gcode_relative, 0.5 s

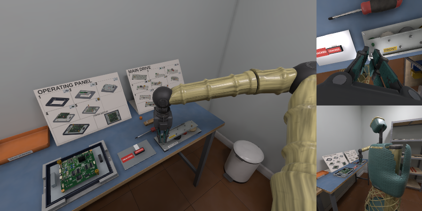R 580 -209 73, 1 0 -100, -27 -96 0, 14. Base. Head -20 35. Camera 133 -30 605, 77 -27 -58, -33 -94 0

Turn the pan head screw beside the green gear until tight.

G91 G1 X-1.7 Y-3.3 Z0.0 A-0.5 B-0.2 C40.9 S13.9
